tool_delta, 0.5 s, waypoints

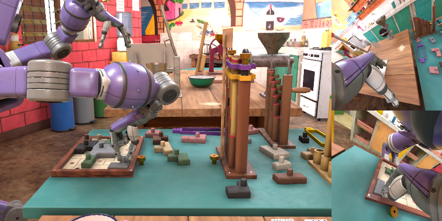R -122 326 853, -5 100 -5, -98 -4 20, 3, tips 15 33 124, 16 57 126, 7 45 62, -10 43 56. L -206 34 1334, 0 100 0, -88 0 -47, 96, tips 15 12 123, 21 -106 124, 4 -106 125, -13 -107 122. Base. Camera 1128, 0 22 97, 100 1 0

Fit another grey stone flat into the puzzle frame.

R500500501500500500508t500494500i499506499m500500500r500500500 L500500500 B500500500
